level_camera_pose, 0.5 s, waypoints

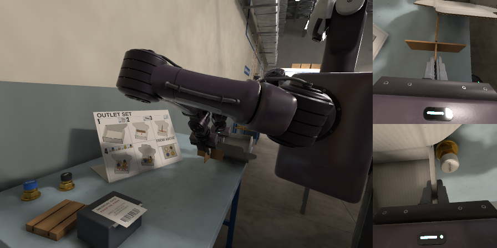R 234 309 1112, 20 88 43, -91 0 42, 9. L 117 269 815, 29 74 60, 90 0 -43, 2. Base. Camera 391, 1 18 98, 100 -8 0
R559577528520588543409500542009 L529567454529574560590500457002 B500500500

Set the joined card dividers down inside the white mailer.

R560562529510598518414500551000 L529567454529574560590500457000
